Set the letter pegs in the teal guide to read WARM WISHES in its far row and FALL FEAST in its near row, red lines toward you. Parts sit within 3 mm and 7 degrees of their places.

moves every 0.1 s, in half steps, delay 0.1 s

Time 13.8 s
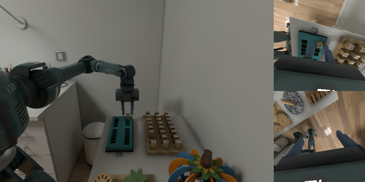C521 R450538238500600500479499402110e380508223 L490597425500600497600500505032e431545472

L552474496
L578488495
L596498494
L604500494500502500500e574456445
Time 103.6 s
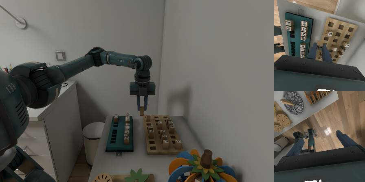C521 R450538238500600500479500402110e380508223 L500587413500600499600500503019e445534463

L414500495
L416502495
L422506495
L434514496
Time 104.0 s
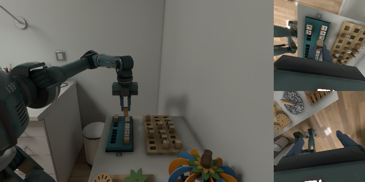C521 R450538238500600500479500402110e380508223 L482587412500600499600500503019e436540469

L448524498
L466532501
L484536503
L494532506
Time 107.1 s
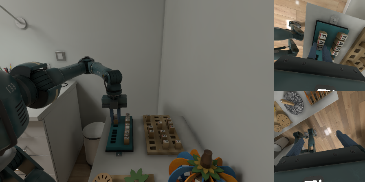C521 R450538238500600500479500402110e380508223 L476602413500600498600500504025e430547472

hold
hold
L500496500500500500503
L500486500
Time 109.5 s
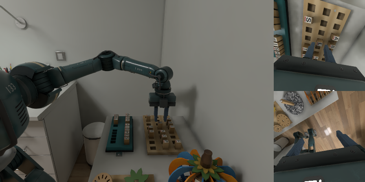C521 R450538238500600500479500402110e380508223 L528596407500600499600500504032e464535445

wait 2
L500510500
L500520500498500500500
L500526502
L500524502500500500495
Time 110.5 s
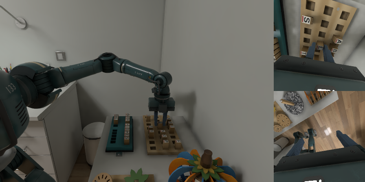C521 R450538238500600500479500402110e380508223 L528602408500600499600500504027e464537445

L500500500500500500485
hold
hold
hold
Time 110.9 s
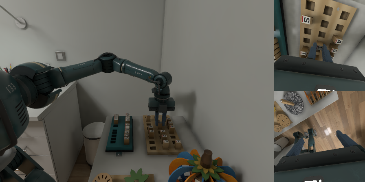C521 R450538238500600500479500402110e380508223 L528602408500600499600500504019e464537445

L500498500500500500491
L500486500
L500468500
L496444502
L488430502e488468506
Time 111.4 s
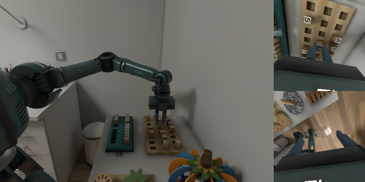C521 R450538238500600500479500402110e380508223 L528597408500600499600500504019e464535446

L466442501
L442464500
L426484501
L416494501
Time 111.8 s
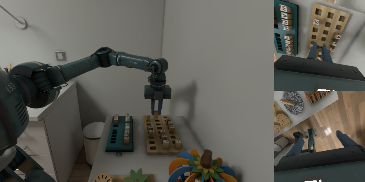C521 R450538238500600500479500402110e380508223 L517587407500600499600500504019e457532452

L412500501
L414500501
L414500501
L414502499
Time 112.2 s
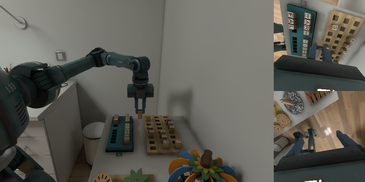C521 R450538238500600500479500402110e380508223 L498586407500600498600500503019e447535462

L416504501
L422506501498500500500
L434514502
L446524502
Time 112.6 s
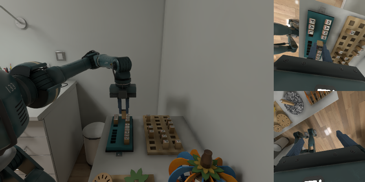C521 R450538238500600500479500402110e380508223 L481588407501600497600499503019e437541468

L466532503
L484534503
L496530504
L498524504
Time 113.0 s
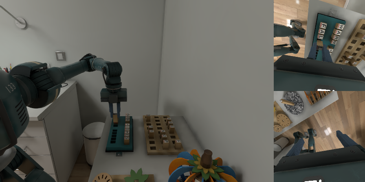C521 R450538238500600500479500402110e380508223 L476595408500600497600500503019e434544470

L500514502
hold
hold
L500500500
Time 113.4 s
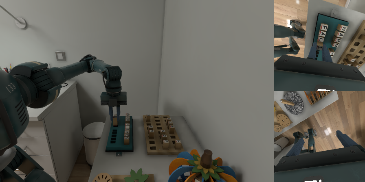C521 R450538238500600500479500402110e380508223 L476597408500600498600500503019e434544471

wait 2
L500502500
L500506502
L500508502
L500510500
L500510500
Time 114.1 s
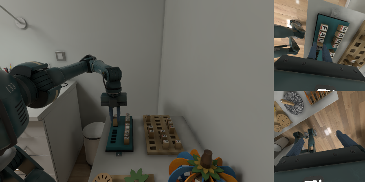C521 R450538238500600500479500402110e380508223 L476598408500600497600500503019e434545471

L500512500
L500512500
L500512500
L500510500
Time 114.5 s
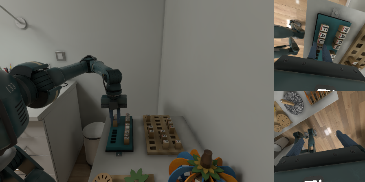C521 R450538238500600500479500402110e380508223 L476601408500600498600500503019e434545471

L500510500
L500508500
hold
hold
L500504500500500500510
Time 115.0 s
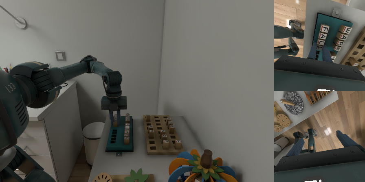C521 R450538238500600500479500402110e380508223 L476602408500600498600500503019e434546471

hold
hold
hold
L500492500500500500503
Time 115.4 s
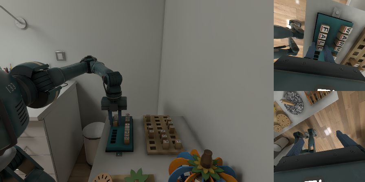C521 R450538238500600500479500402110e380508223 L476603408500600498600500503029e434546471

L500480500
L504468498e502488498
L510460494e510478492
L527462485
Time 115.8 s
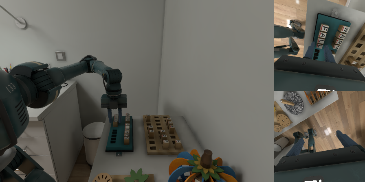C521 R450538238500600500479499402110e380508223 L477598408500600497600500503032e435543470

L551476472
L574488461
L588496455
L594500451
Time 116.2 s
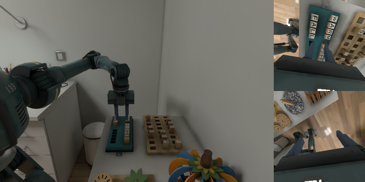C521 R450538238500600499479499402110e380508223 L489593401500600498600500503032e448535461

L594502449e571468429
L594502449e567476424
L594500451
L596500452500500500500
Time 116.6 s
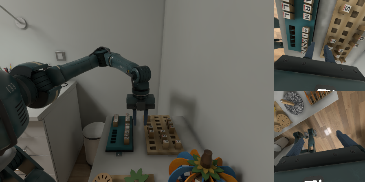C521 R450538238500600499479499402110e380508223 L510593391500600498600501504032e462531445

L596502452
L592502451
L588504453
L578506461
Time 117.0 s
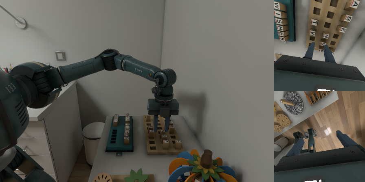C521 R450538238500600499479499402110e380508223 L533593380499600498600501504032e474533425

L557512472
L537512483
L520512493
L510508496
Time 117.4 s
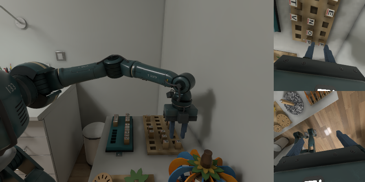C521 R450538238500600499479499402110e380508223 L542595376500600499600500504032e478536414

L504506498
hold
hold
hold
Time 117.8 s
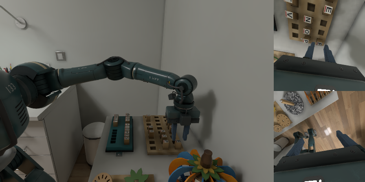C521 R450538238500600500479500402110e380508223 L542596375500600499600500504032e478537414

hold
L500510502
L498520502
L498526502
L500524500500500500495
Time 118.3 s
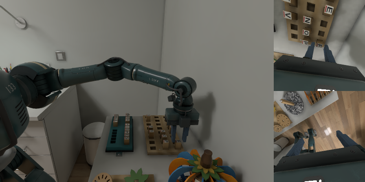C521 R450538238500600500479500402110e380508223 L542599376500600499600500504032e478538414

L500518498
L500510498
hold
hold
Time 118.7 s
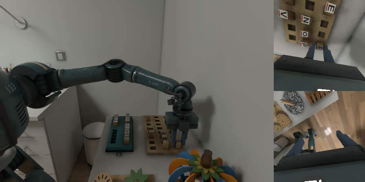C521 R450538238500600500479500402110e380508223 L542602375500600499600500504027e478539414

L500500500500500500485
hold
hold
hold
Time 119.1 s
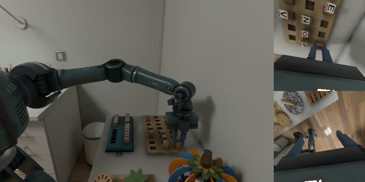C521 R450538238500600500479500402110e380508223 L542602375500600499600500504019e478539414

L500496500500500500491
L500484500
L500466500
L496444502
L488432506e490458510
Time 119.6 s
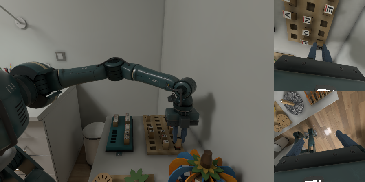C521 R450538238500600500479500402110e380508223 L542595376500600499600500504019e478536414

L465442515e483458537
L439464524
L419484531
L409494535
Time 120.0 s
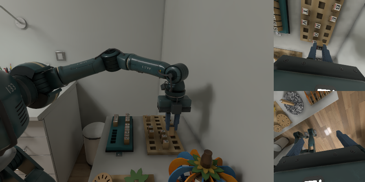C521 R450538238500600500479500402110e380508223 L527586381501600498600500504019e472529428

L407500537
L407500535
L407500535e451496570
L407500537
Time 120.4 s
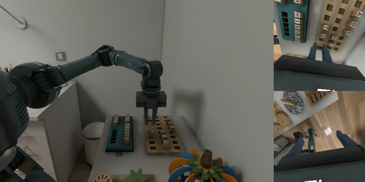C521 R450538238500600500479500402110e380508223 L507586388500600498600500504019e462528445

L405500536
L407502535
L411502533
L417506533
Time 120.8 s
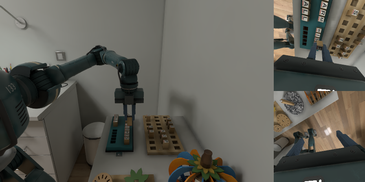C521 R450538238500600500479500402110e380508223 L489586394500600498600500503019e450532458

L431516527
L449526520
L470534511e481514515
L486536505e492506506
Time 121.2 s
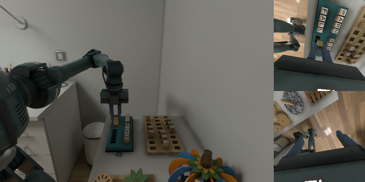C521 R450538238500600500479500402110e380508223 L477591398499600498600501503019e443537465

L494530502
L498522500
L500512500
L502506500
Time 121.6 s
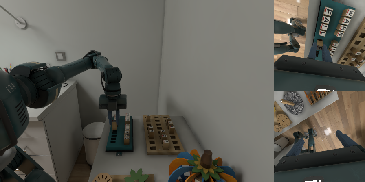C521 R450538238500600500479500402110e380508223 L476596398499600498600501504019e442538465

L500502500
hold
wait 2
L500502500
L500506502500500498500
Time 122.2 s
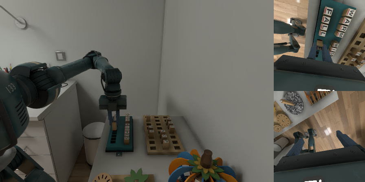C521 R450538238500600500479500402110e380508223 L476597398499600498600501504019e442538465

L500508502
L500510500
L500512500
L500512500
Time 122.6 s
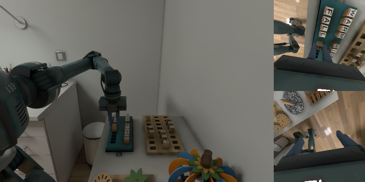C521 R450538238500600500479500402110e380508223 L476599398500600498600500504019e442539465

L498510500
L498510500
L500512500
L500512500
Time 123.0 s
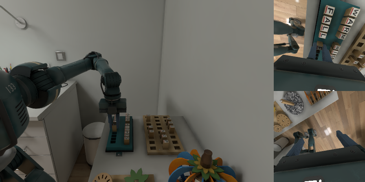C521 R450538238500600500479500402110e380508223 L476601399500600498600500504019e442539466

L500508500
hold
hold
L500502500500500500510
hold
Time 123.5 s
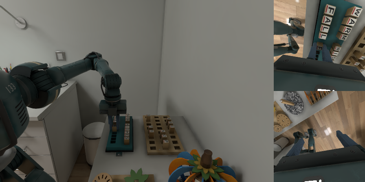C521 R450538238500600500479500402110e380508223 L476602399500600498600500504019e442540465

hold
hold
L500494500500500500503
L500482500
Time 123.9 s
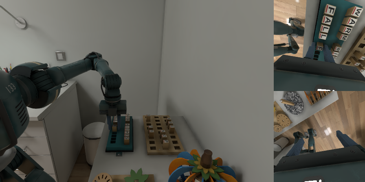C521 R450538238500600500479500402110e380508223 L476602399500600498600500504032e442540465

L504468500
L512458500
L532464499
L562478500
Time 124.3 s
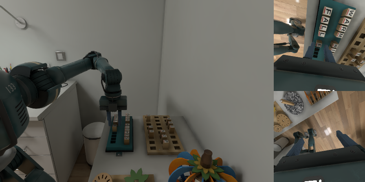C521 R449538238500600500479500402110e380508223 L480594399500600498600500504032e443537465

L586490499e537478469
L600498500e546476460
L608500500e550482454
L612500500e552486448
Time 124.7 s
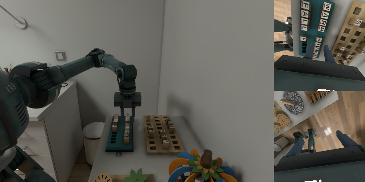C521 R450538238500600499479499402110e380508223 L501593399500600498600500504032e453533457

L610502500
L610502500502500500500
L608502500
L604502500
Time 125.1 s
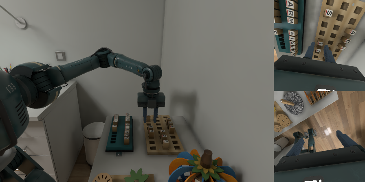C521 R450538238500600499479499402110e380508223 L525593399499600499600501504032e465532443

L588506501
L566512500
L542514502
L524512501
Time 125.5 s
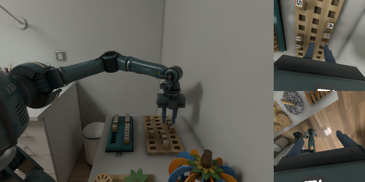C521 R450538238500600499479499402110e380508223 L539595400499600499600501504032e472535431

L510508500
L504504500
hold
L500502500
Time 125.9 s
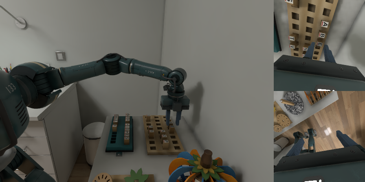C521 R450538238500600500479500402110e380508223 L541596400500600499600500504032e473536430

hold
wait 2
L500510500
L498520500
L498526500
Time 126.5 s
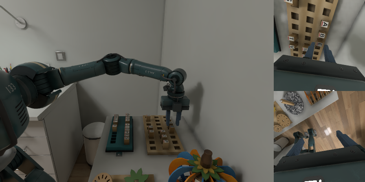C521 R450538238500600500479500402110e380508223 L541598400500600499600500504032e473537430

L500524500498500500495
L500516500
L500508500
hold
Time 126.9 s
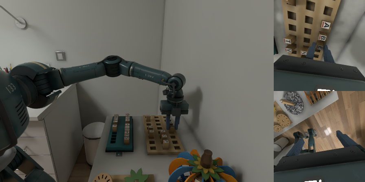C521 R450538238500600500479500402110e380508223 L541602400500600499600500504027e473539431

hold
L500500500500500500485
hold
hold
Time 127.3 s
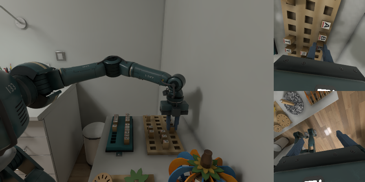C521 R450538238500600500479500402110e380508223 L541602400500600499600500504019e473539431

hold
L500498500500500500491
L500484500
L500466500
L496444500e498468496
